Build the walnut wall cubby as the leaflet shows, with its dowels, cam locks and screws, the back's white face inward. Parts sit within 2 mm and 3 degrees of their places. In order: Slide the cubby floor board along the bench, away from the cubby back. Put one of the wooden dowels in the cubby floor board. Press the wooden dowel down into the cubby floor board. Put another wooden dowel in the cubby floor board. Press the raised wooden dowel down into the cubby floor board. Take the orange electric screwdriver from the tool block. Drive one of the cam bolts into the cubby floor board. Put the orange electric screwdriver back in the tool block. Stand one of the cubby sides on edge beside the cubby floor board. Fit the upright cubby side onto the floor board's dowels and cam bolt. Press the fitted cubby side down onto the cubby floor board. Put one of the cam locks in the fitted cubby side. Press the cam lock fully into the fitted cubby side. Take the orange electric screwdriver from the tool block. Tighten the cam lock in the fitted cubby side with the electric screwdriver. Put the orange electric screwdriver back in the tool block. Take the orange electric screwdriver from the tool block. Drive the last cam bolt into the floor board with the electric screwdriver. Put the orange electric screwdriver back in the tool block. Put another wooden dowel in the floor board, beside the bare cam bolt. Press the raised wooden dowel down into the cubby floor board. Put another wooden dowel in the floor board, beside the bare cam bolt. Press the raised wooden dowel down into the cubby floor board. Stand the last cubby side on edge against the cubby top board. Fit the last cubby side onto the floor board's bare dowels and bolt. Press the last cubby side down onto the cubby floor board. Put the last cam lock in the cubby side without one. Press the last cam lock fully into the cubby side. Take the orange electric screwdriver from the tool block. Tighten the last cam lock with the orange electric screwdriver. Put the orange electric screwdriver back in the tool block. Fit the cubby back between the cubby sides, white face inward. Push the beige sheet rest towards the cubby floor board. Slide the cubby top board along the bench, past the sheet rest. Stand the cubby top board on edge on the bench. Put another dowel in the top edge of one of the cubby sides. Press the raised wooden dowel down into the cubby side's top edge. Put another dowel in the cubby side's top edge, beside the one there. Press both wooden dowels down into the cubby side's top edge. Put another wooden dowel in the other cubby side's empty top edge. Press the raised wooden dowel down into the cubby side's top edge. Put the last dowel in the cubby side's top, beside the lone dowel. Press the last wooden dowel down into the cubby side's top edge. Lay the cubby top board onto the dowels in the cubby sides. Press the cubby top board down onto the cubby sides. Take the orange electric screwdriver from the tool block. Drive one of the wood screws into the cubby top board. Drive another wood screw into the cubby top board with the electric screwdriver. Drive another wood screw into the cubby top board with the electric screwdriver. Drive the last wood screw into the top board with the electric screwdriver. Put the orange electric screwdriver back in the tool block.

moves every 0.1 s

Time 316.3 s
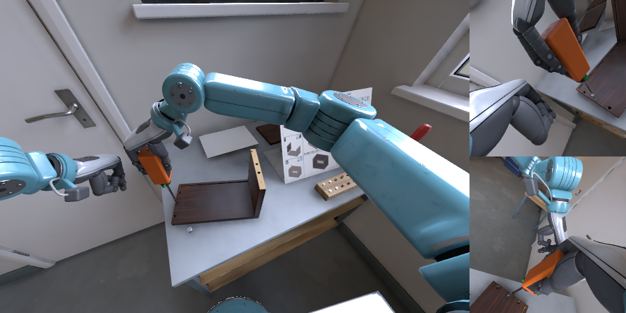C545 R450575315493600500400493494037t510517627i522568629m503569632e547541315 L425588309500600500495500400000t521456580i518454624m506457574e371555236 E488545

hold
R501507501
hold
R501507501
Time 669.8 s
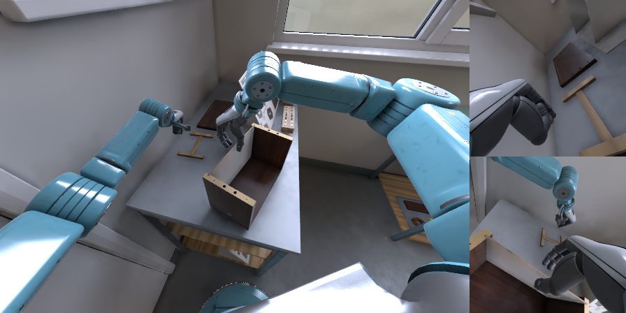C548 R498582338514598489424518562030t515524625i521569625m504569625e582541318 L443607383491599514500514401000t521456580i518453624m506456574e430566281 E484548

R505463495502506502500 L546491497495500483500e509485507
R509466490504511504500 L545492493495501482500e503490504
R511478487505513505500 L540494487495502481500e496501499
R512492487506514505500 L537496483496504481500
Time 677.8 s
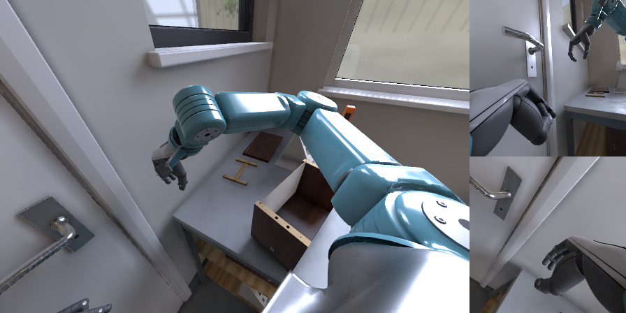C537 R460574319500600500415500552030t515524625i521569625m504569625e543539344 L430616265549558566541551424000t521456580i518453624m506456574e446609151 E457537

hold
hold
hold
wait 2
Rt503502500i500503500
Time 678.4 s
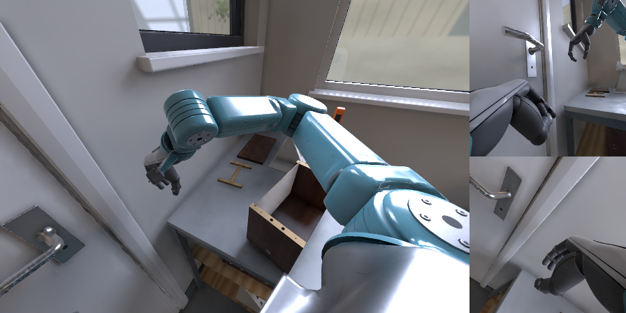C537 R458574318500600500413500550030t515524625i521569625m504569625e541539345 L430616263547558567543551425000t521456580i518453624m506456574e448609150 E456537

Rt525511499i501519501m500511503
Rt545532487i503545493m500536503
Rt547550471i505560479m500566489
Rt524560458i504548476m501563479
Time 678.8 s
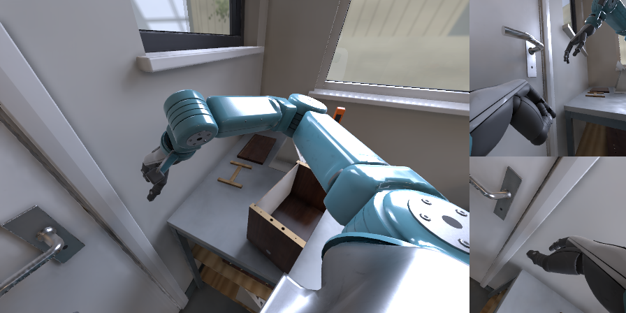C537 R458574318500600500413500550043t560552613i524613619m504608628e541539345 L430616263547558567543551425000t521456580i518453624m506456574e448609150 E456537

Rt496552460m501539480
Rt487531476i501509492
Rt489511493i500503498m500507493
Rt496496505i494483514m499486509
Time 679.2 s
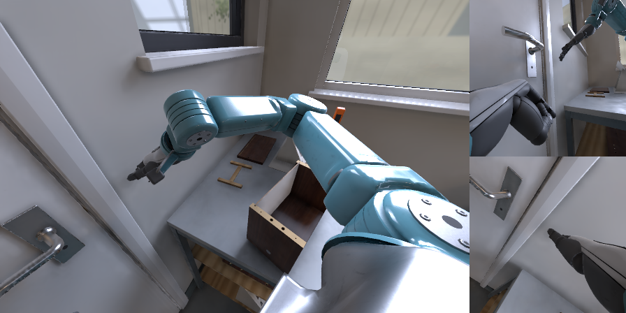C537 R458574318500600500413500550027t559602576i526639602m504648607e541539345 L430616263547558567543551425000t521456580i518453624m506456574e448609150 E456537

Rt495481512i491450527m499441517
Rt486467512i491422522m501405491
Rt474458503i497432508m502418458
Rt470461494i500461499
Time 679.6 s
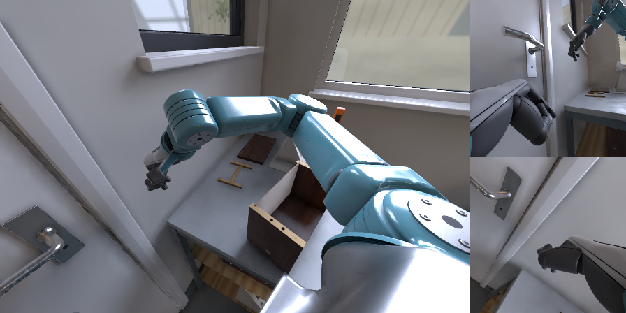C537 R458574318500600500413500550000t538565587i517558627m505548592e541539345 L430616263547558567543551425000t521456580i518453624m506456574e448609150 E456537

Rt479474495m500489475
Rt490487498i500498499m501499495
Rt496495498i500498499m501500494
R502502504500502500500t497497497i500495499
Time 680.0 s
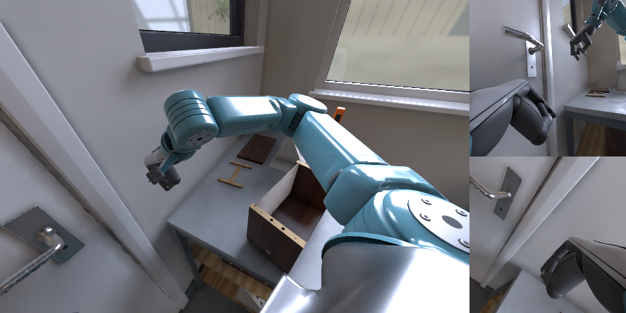C537 R458574318500600500414500550000t523545582i517552625m506544576e541539345 L430616263547558567543551425000t521456580i518453624m506456574e448609150 E456537

R505506511499505499500i500494499
R510511521498509498500t499499499i501496499
R514517532498513498500
R518520540497516498500i500501500
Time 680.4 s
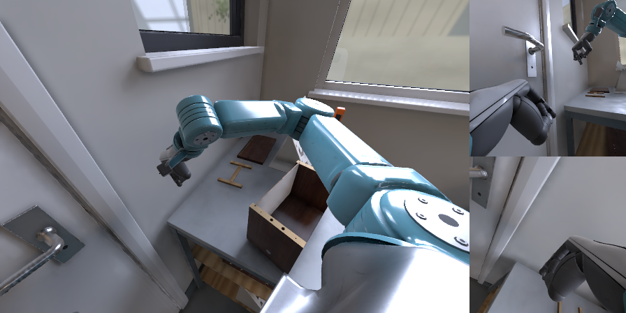C537 R463579328502600497422503563000t521544580i518546624m506544574e546541345 L430616263548558567543551425000t521456580i518453624m506456574e448609150 E456537

R520522543497517497500i499502501
R520523545497518497500i499502501
R520523545497518497500
R520523544497518497500e516504498
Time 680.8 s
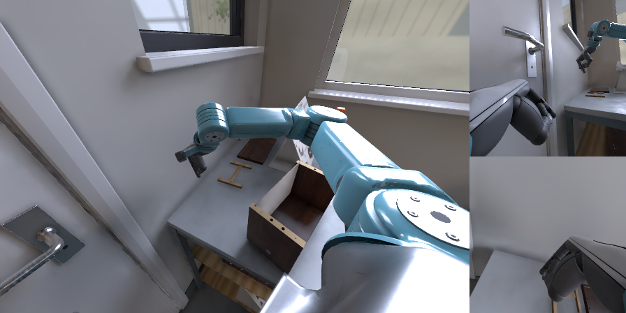C537 R472589347505599491441510580000t521544580i517547624m506544574e555546344 L430616263548558567543551425000t521456580i518453624m506456574e448609150 E456537

R520523544497519497500e512503498
R520522544497519497500e508505498
R521522544497518497500e506507498
R521523544498518497500e502506499
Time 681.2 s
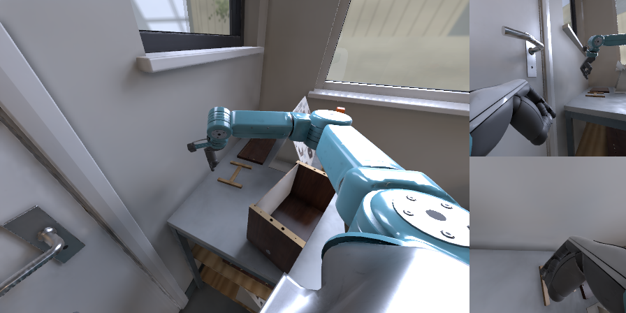C537 R480599365506599484465517592000t521544580i517547624m506544574e559548344 L429616263547558567543551425000t521456580i518453624m506456574e448609150 E456537

R520523545498518497500e498505500
R520523545497518497500
R521523544497518497500
R520523543498518497500
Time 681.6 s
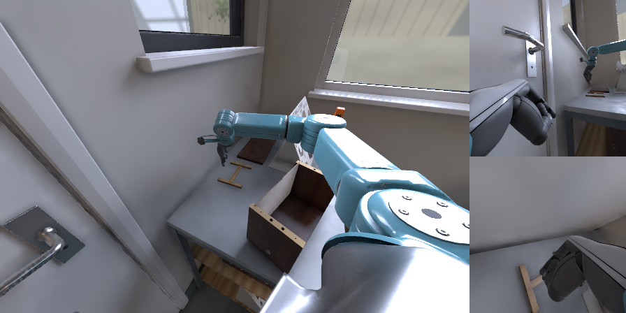C537 R489608384506597478492523597000t521544580i517547624m506544574e557550344 L429616263547558567543551425000t521456580i518453624m506456574e448609150 E456537

R518523540498517497500
R515522533498514497500
R509523521499508498500
R504520510500504499500
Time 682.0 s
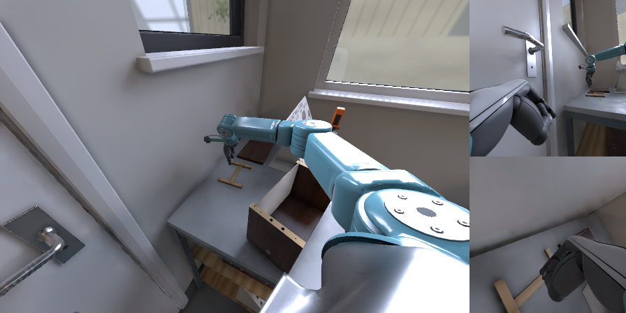C537 R494617395505596474509526596000t521544580i517547624m506544574e551554344 L429616263547558567543551425000t521456580i518453624m506456574e448609150 E456537

R501514503
R500508500
hold
R500501500
